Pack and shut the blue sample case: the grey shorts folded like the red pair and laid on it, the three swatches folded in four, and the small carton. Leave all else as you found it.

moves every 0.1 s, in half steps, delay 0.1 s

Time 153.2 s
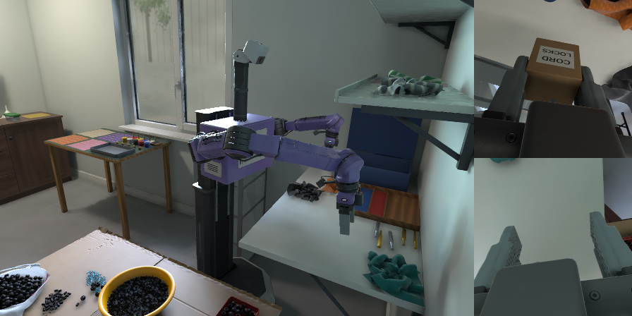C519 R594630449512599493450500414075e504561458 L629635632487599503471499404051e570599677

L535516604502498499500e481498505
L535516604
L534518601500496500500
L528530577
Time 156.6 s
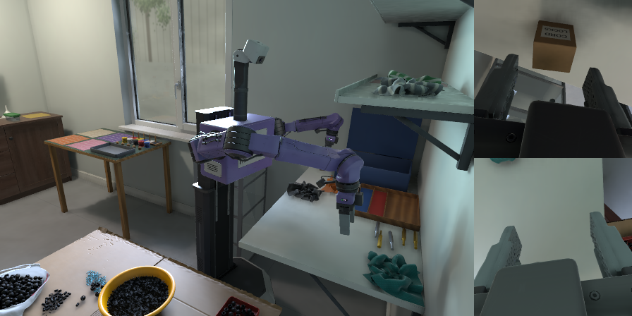C519 R594630449512599493450500414075e504561458 L640640664486599503474500403071e567602677

hold
L487490468501502502503
L474478437503506503505
L465470410503508503500
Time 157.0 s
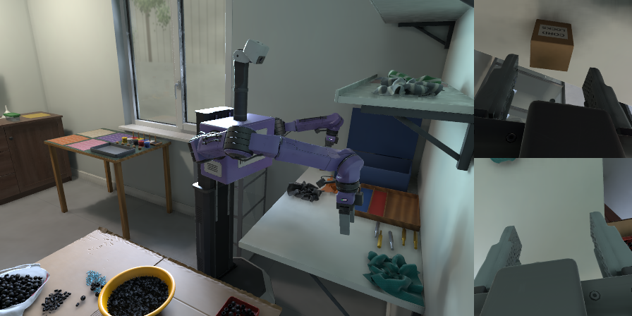C519 R594630449512599493450500414075e504561458 L640640662486599503473499404076e567602677

L461468405502506506500
L461468403500506506500
L463470404500506506504e522464498
L463470404502508506500e529470494
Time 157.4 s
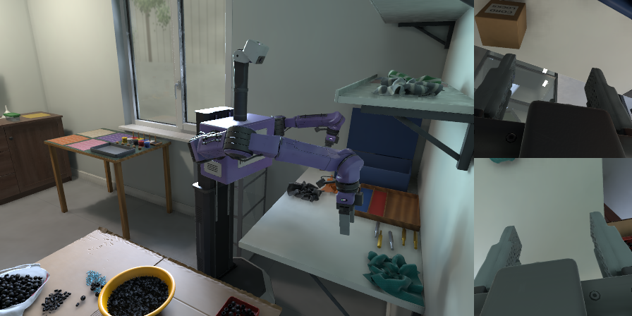C519 R594630449512599493450500414075e504561458 L633634645483598506469500405080e568594678

L463470404502506506503
L461468405502506506500
L461468405500506506500
L461468405500508506500
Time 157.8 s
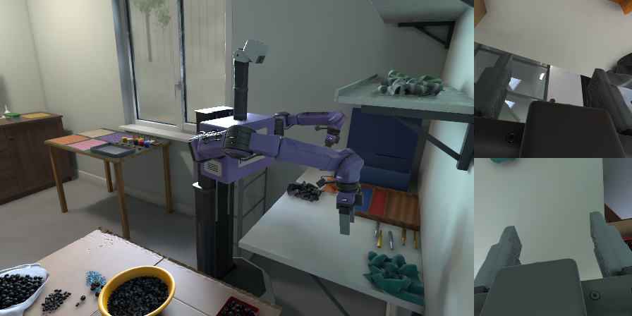C519 R594630449512599493450500414075e504561458 L628629630481598508466501406083e573589677

L462470407500506508504
L458480410502508508500
L453488413502508508500
L449494414502510506500
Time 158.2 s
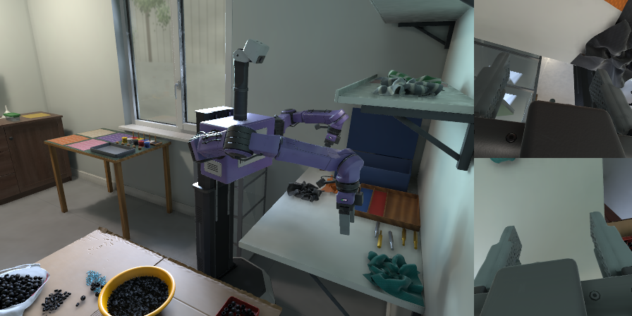C519 R594630449512599493450500414075e504561458 L620624612477597510461500408087e582584674

L448496417502508506504
L448496417502508506500
L448496417502508508500
L448496417502510508500
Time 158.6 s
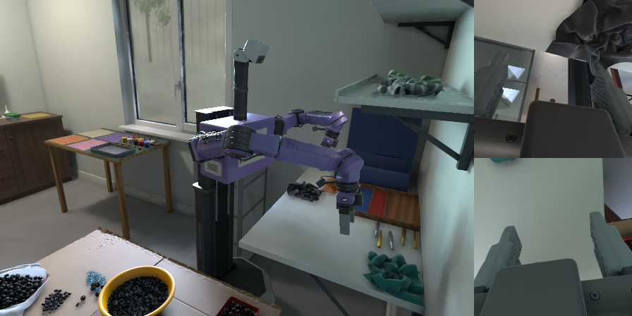C519 R594630449512599493450500414075e504561458 L611623597474596513456500410091e592583668

L448496417502510508503
L448496417502508506500
L452496422502508506500
L466498445
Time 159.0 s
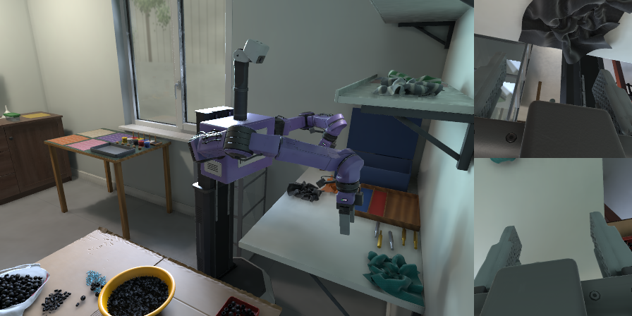C519 R594630449512599493450500414075e504561458 L602623582471594516451500413094e605584657

hold
hold
hold
L501500502500500500500
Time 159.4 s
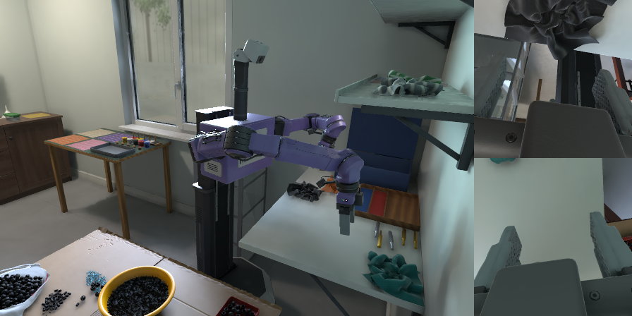C519 R594630449512599493450500414075e504561458 L599622577470594517449500414094e610585650

L500500500
R498500507500494500497 L507498502499502498494
R494500522501480502500e493504496 L520498511497508497500
R490500540499468502500e490504494 L532496518496512495488
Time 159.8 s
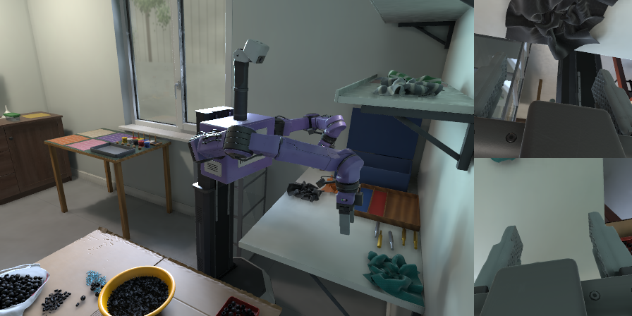C519 R593631449512599493451500413072e504561458 L600622577471594517449500414088e610585650

R488500547499462504500 L537498523496514495500
R489500549499460504497 L539496520496514495493
R490500546499460504500 L539498520495514495500
R491500548499462504500 L539498520495514495493
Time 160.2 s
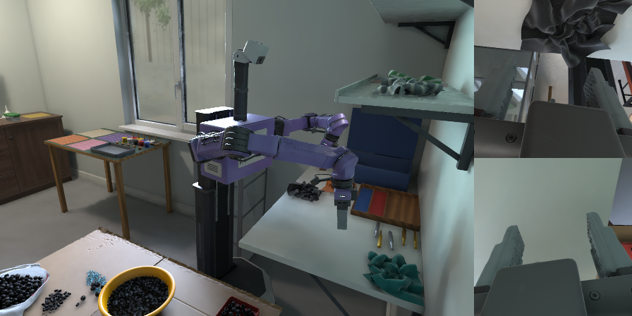C519 R591630457511599495473498404069e503561457 L606622581475595517442499419073e608585653

R488500547499462504500 L539498520496514495500
R489498549499462504496 L539496522496514493494
R488500547501460504500e497504497 L539496520496514493500
R490500546501460504497e499508496 L539496520496514493493
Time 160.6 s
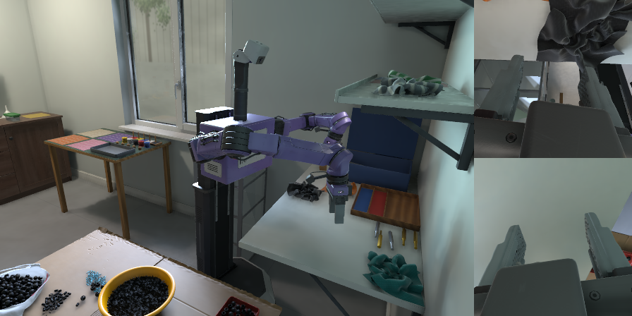C519 R589630466510599496496497400065e502561457 L613621585480597516435499424060e606585655

R488502547499462504500e501508498 L539498520496514495500
R490500546499462504500e502504499 L539498520496514495493
R488502547499462504500e504502501 L539498520495514495500
R490500546499462504496e504504501 L539496520494514493493
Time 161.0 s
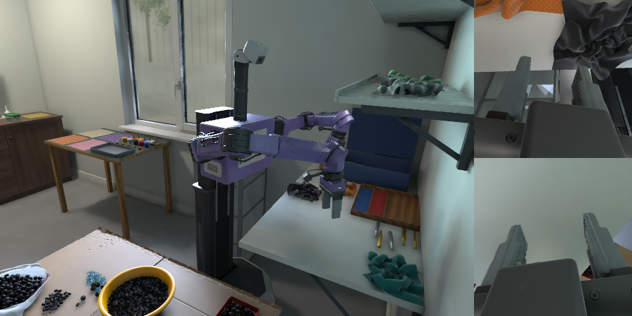C519 R588631474508600498520497402062e502562457 L620621588484598515429499430046e604585658

R488500547499462504500 L537496521495514495500
R488500547499460504500 L530496517496512495500
R488500547501460504500 L517498510
R488500547499460504496 L507500502
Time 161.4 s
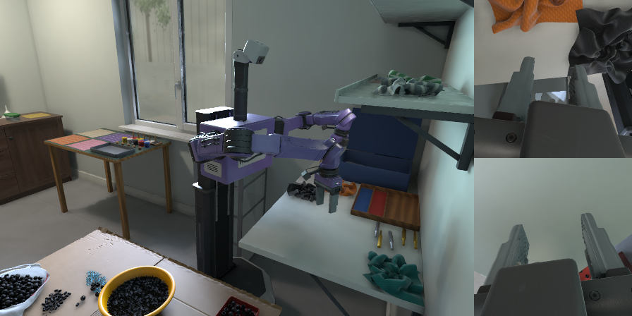C519 R585631482506600499543497410058e503562457 L626620592488598513423499436039e602584660

R488500547499462504500
R488500547499462504500
R488500547501462504500e511508503
R489500544501462504495e511510503
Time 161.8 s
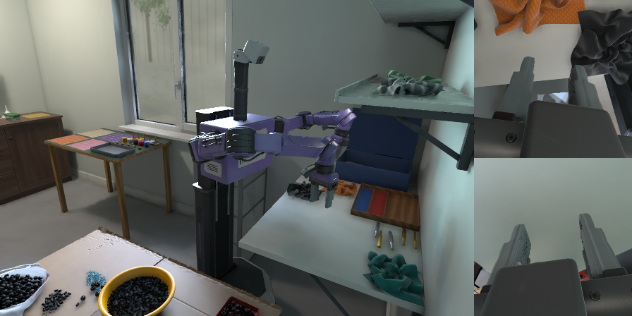C519 R583631491503600500563498423054e505562458 L627620592489598513423500436039e601584660

R488500545499460502500e514510505
R488500545499460502500
R488500547499462502500
R491502548499462504497
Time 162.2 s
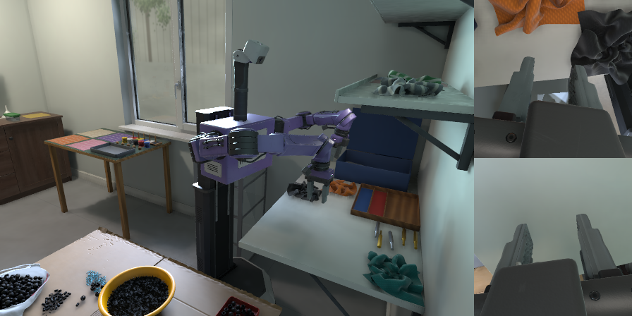C519 R581631499501600500580499441049e507563459 L626620592489598513423500436039e601584660

R491506550501460502500
R494510554501458502500
R495512555500460500500e524520510
R495512555500460500500
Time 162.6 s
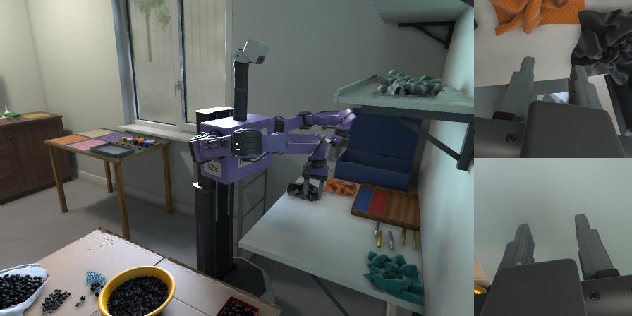C519 R580632508500600500592500462046e510564461 L626620592489598513423500436039e601584660

R495512555500460500500
R495512555500458500497
R495512555500458500500
R495510555502460499500
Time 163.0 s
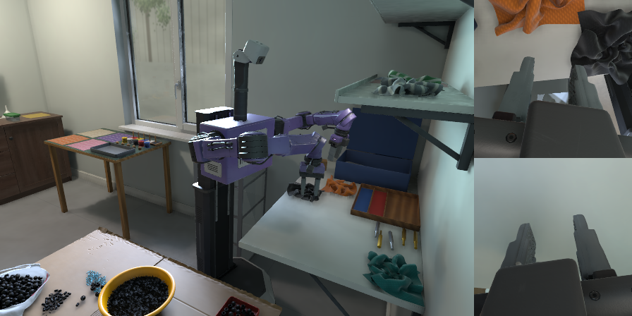C519 R579634516500600499599500483043e515567464 L626620592489598513423500436039e601584660

R494510554502460499500e523520514
R494510554500460500500e526522518
R495512555500458500500
R495512555500460500497
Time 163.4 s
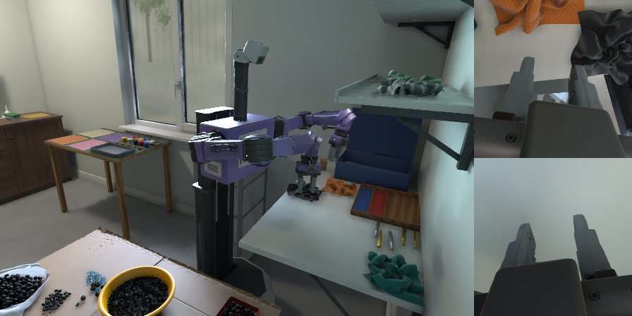C519 R578636526500600500600500508043e519570467 L626620592489598513423500436039e601584660

R495512555500460500500
R495512555500460500500
R495510555500458500500
R495510555502458499500e526522528
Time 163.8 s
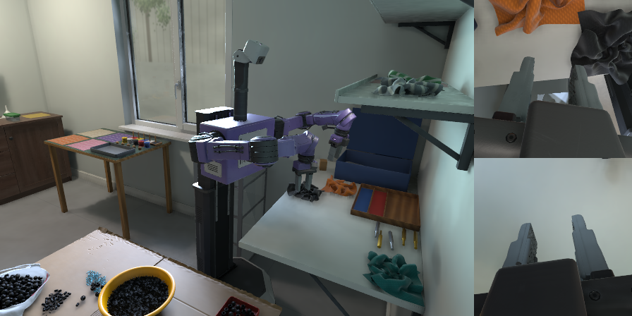C519 R577638537500600499593501536040e524573472 L626620592489598513423500436039e601584660

R495512555502458499500e523526525
R494512554502460499500e524526529
R494512554500460500500e526526532
R495510555499460498497
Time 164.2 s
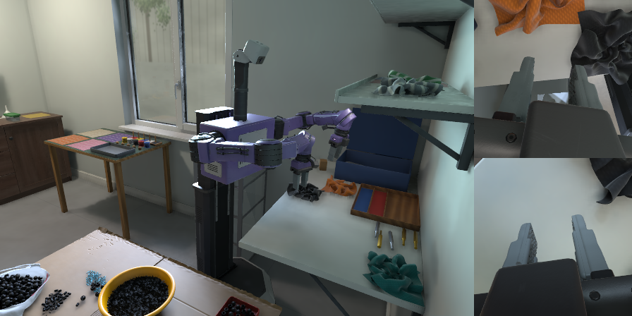C519 R576640547500600500581500558040e529576477 L626620592489598513423500436039e601584660

R493512556499460498500
R494510545500466500500
R497506526
hold
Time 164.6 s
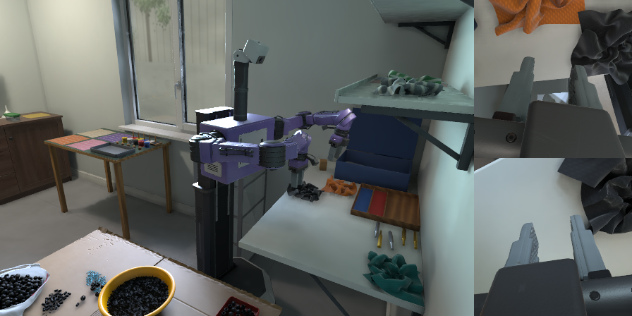C519 R575642555500600499567500574037e533580483 L626620592489598513423500436039e601584660

hold
hold
hold
hold
R491526519503490497500
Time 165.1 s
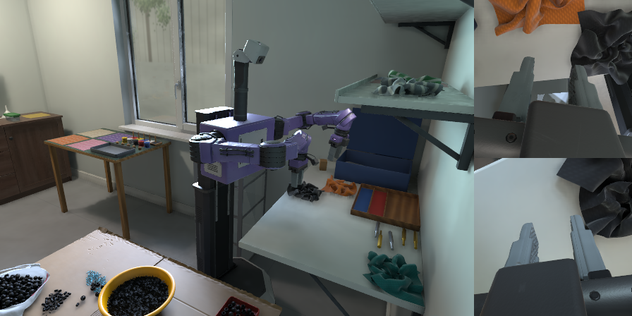C519 R575642556500600500565500576037e533580484 L626620592489598513423500436039e601584660

R484552540505480496500e510548512
R478572556507472494500
R480574555507474494500
R485572537505482496500
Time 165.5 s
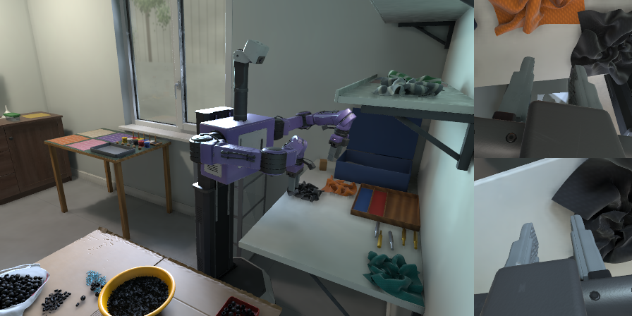C519 R572651563502600503556497583037e535587486 L626620592489598513423500436039e601584660

R491566519e501546510
R497548503
R498528501
R499516498
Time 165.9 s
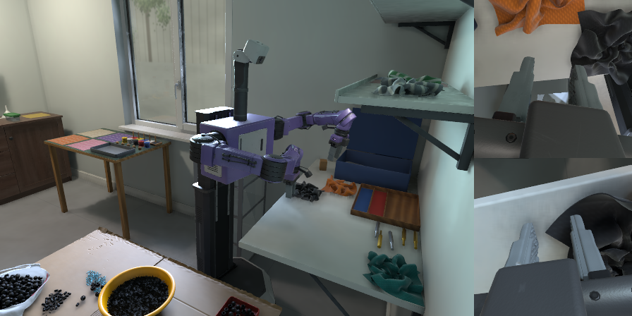C519 R571662567502600504551495586037e535595488 L627620592489598513423500436039e601584660

R502510499499500498492
R503508503501500498500
R506506507503500497492
R507506511
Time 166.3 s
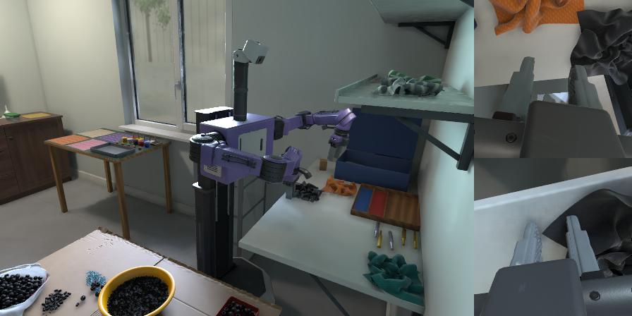C519 R571663567503600504551495586030e535595488 L626620592489598513423500436039e601584660

R510506512504500499490
R511506516
R508506512506500498494
R505506511505500496494
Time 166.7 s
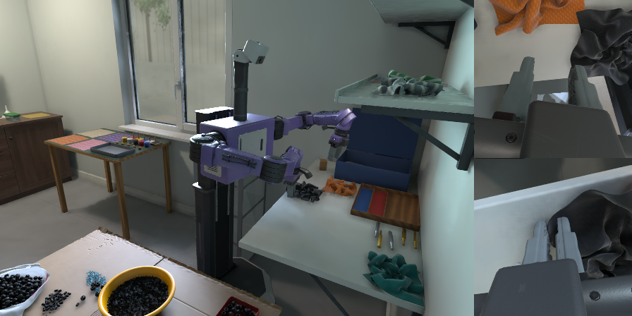C519 R572663569504600506551492586002e535596489 L626620592489598513423500436039e601584660

R505506509
R504506507
hold
hold
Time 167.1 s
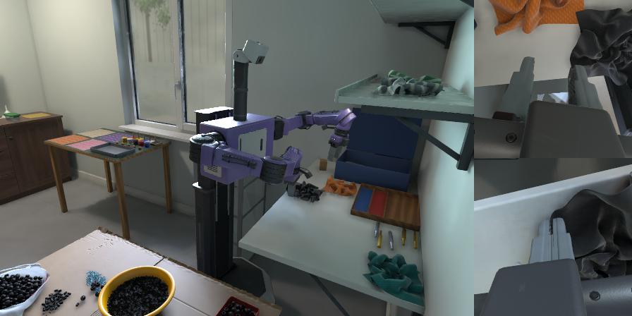C519 R573663570506599508550490586003e535597490 L626620592489598513423500436039e601584660

hold
hold
R500492494506500498500
R498476486511500495500e481508462
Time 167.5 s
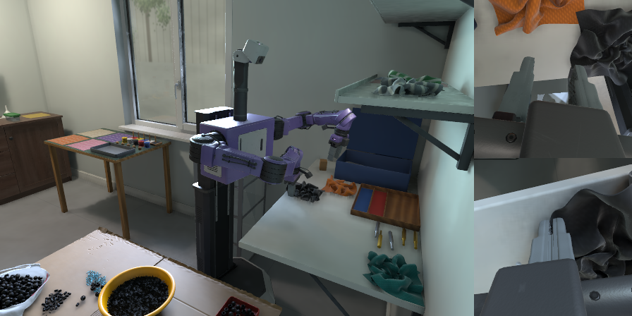C519 R573663570506599509550490586003e535597490 L626620592489598513423500436039e601584660

R498462478514500492500
R497458476514500492500
R498470484
hold
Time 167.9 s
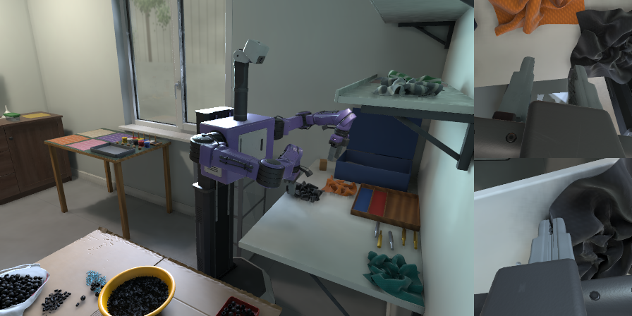C519 R573657567510598517550480585003e532597482 L626620592489598513423500436039e601584660

L501500502
R500500500500500500500
hold
hold
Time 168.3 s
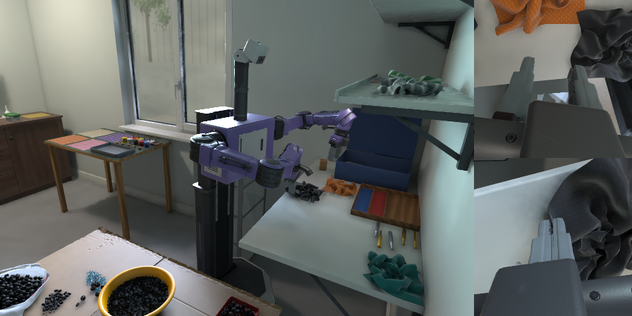C519 R573656566511598517550480584003e531597481 L627620592489598513423500436039e601584660

hold
hold
hold
hold
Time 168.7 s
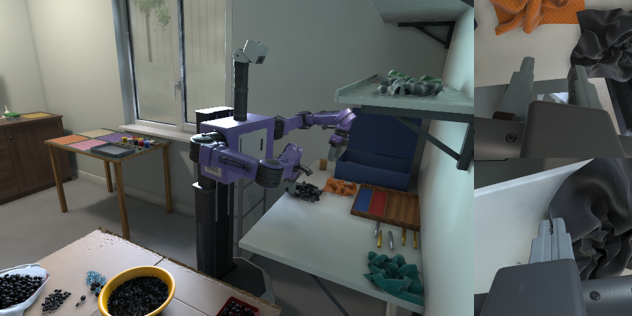C519 R573656566511598518550479584003e531597481 L626620592489598513423500436039e601584660

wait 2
R506490469499494496500 L496500495500498500504
R512482439498490494500e471498454 L493500489500496500507
R518472414499488490500e458498439 L491500484500494500500
R517472410500488492500e454498438 L491500482500494500503
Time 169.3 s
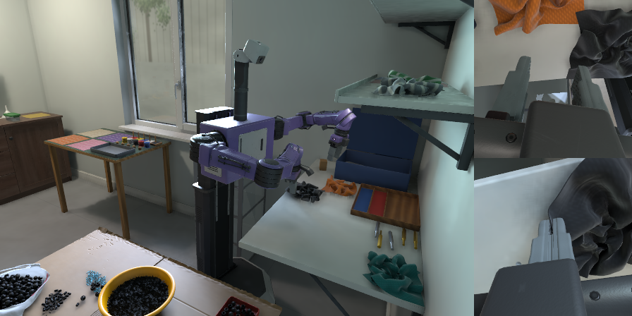C519 R574654562512598517547479586003e529596477 L626620592489598513424500435046e602584660

R517472410497488490500e456494446 L491500484500494500500
R517472412497486490500e455492450 L490500488500494500504
R518472414497486490500e451498451 L490500488500494500500
R517472412498488492500 L490498486500494500503
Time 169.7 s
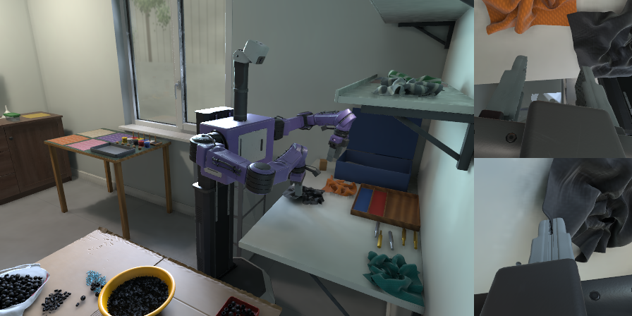C519 R577649546516597518539477589003e521595467 L625620589488598513426500433053e603585659

R512480408499494496500 L491498484
R506488403502500501500 L489500482500494500503
R502492402504504505500e446504461 L477500471500494500500
R502494402504506507500e447504465 L464500458501492502503
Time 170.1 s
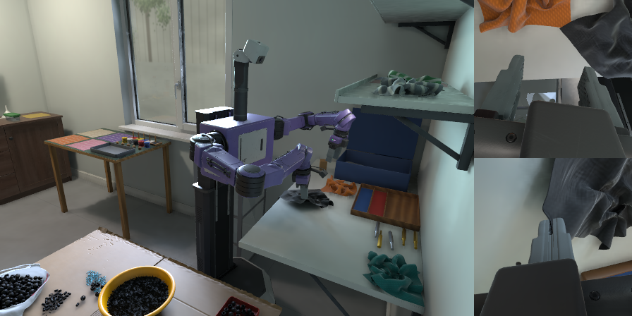C519 R579645530518597518534476591003e512595458 L623620586488598512428500430059e605584657

R502492402504506507500e450504470 L454500446501492502500
R503494399504506507500e453498473 L451500443501490502504
R503492399505506505500e454502477 L451500443500490500500
R500494402504506505500 L452498445500490500503
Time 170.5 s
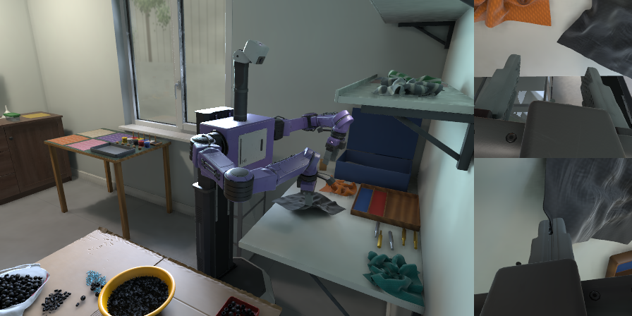C519 R580644513515597521538475589003e503595453 L616620578486598512432500427066e609585651

R488498410503506503500 L452498445501490502500e534506449
R474504420501506504500 L452500445501490502503
R463506427501506502500 L452500445501490502500
R460506432 L452500445501492502503
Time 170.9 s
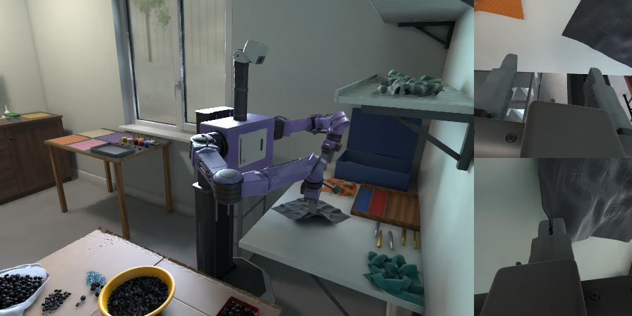C519 R578644496514596522542474587003e495595449 L608620568485598512437500423072e615586643

R460506432501504502500e442506485 L452500445501492502500
R460508432501504502500 L452500445501492502503
R462508430501506502500 L452498445500490500500e522504436
R462506430 L452500445500490500503
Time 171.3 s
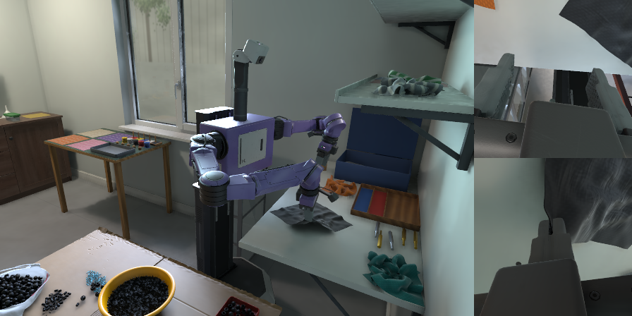C519 R571645484513597523544474586003e484596446 L599620558484598512441500419078e620585632

R462506430501504502500 L452500445501490502500
R460506430501504502500 L451500443499490502503
R462508430501506502500 L452500445499490502500
R463508435e454504498 L455500448500492500500e509496435
